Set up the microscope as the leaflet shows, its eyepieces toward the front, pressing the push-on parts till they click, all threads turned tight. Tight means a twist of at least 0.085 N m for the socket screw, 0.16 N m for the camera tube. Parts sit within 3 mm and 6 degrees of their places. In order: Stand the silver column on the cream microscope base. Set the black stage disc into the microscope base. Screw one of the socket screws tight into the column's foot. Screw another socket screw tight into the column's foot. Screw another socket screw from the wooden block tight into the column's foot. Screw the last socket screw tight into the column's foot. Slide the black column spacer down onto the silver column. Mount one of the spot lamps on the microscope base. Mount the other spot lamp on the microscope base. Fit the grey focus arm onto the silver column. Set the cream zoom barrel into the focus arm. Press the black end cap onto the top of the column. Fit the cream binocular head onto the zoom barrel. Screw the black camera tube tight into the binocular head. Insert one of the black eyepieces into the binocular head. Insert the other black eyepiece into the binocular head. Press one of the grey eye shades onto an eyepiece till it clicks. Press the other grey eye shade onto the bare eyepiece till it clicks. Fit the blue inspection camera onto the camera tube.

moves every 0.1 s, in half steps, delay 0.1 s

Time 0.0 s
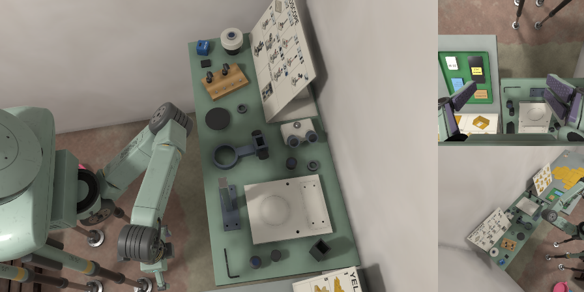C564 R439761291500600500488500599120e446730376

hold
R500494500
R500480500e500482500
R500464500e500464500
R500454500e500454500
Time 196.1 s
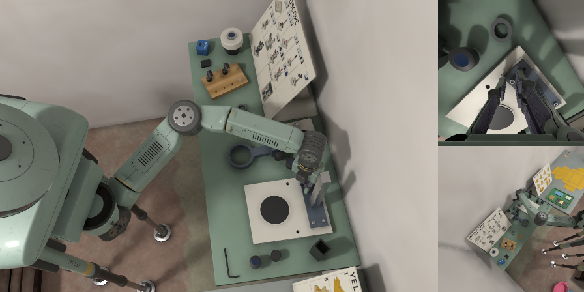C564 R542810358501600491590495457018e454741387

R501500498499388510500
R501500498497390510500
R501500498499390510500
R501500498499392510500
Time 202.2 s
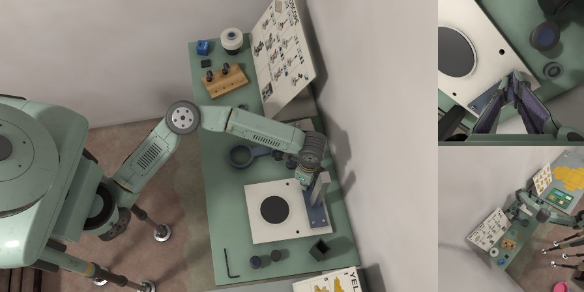C564 R542810357501600491554507584006e455733383

R499500497500508500500
R498500499499546496497
R498500499500588492500
R498500499501610490500
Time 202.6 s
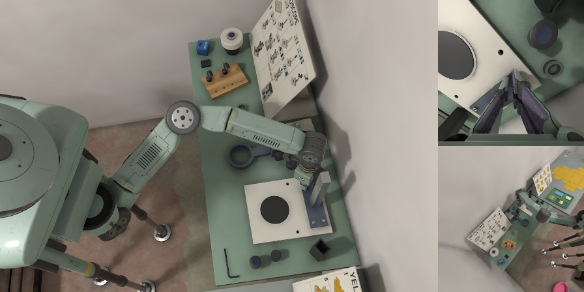C564 R542810357501600491571505570006e454735384

R498500499501614490500
R498500499501616490500
R498500499501618490500
R497500501501618490500
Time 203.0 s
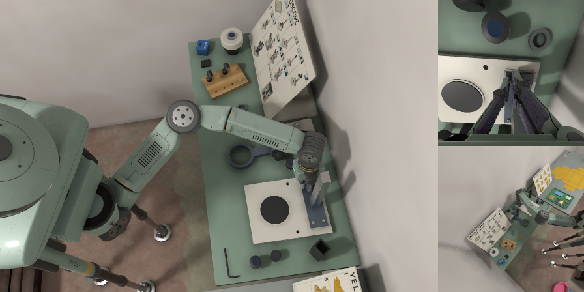C564 R542810358501600492599498488004e454739386

R497500501499618489500
R499500502499616489500
R499500502501616490500
R500500500501616490500
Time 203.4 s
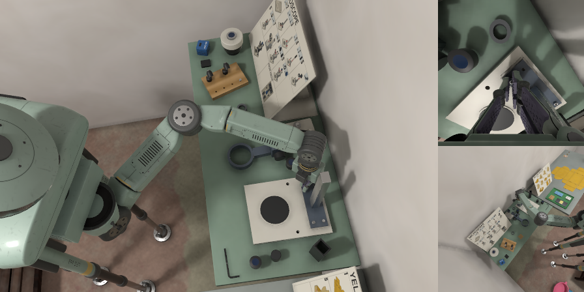C564 R542810358501600491559492419004e454743387

R500502500501618490500
R500502500501616490500
R500502500501614490500
R500502500499616489500
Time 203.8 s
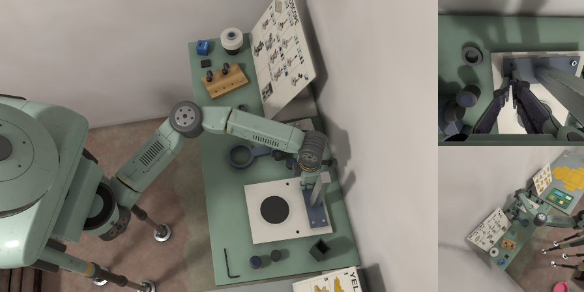C564 R542810358501600491490492401004e455747388

R500502500499608489512
R500502500500570494500
R497502501501528496500
R499502502
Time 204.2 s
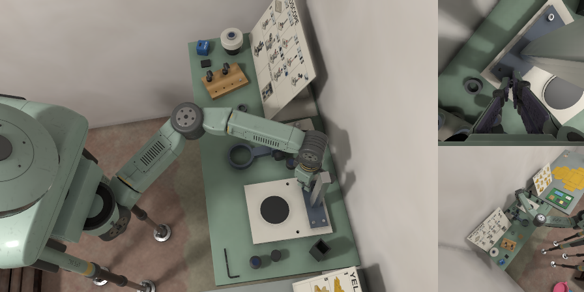C564 R542810358501600491433494426017e455749388

hold
hold
hold
hold
R498500499499456504500
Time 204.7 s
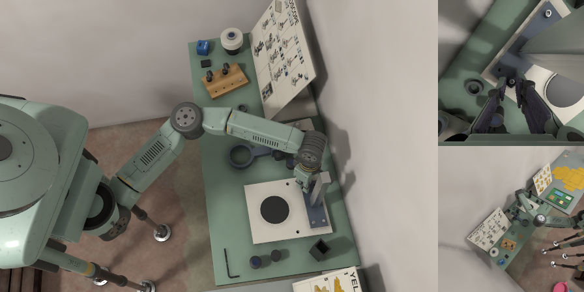C564 R542810358501600491433494426018e455749389

R498500499498410508500
R497500501498388512500
R498500499498386512500
R499500497499386510500
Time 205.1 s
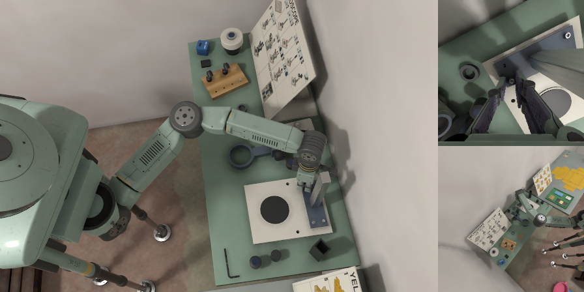C564 R542810358501600491497491400018e454747388

R498500499499384510500
R498498499499388510500
R498500499499386510500
R501500498499386510500
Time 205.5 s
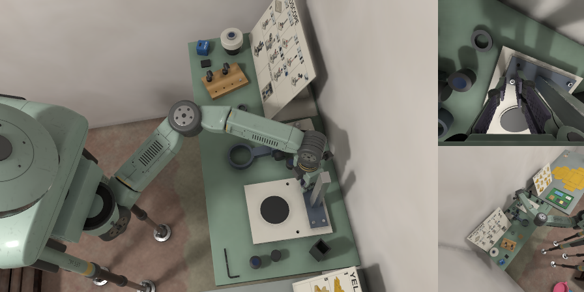C564 R542810358501600491564492423018e454743387

R501500498497386510500
R501500498497386510500
R498500499499386510500
R501500498498388512500e502488492
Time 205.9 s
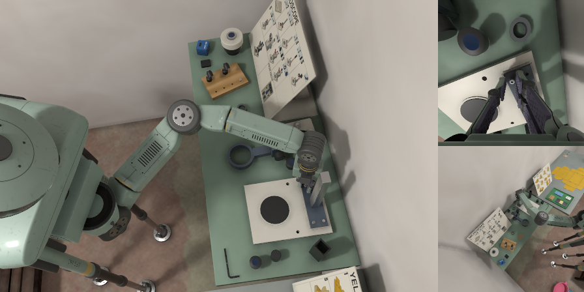C564 R542810358502600491600499504018e454738386

R501498498498386512500
R501500498499388510500
R503500499499394510500
R503500499498432506500
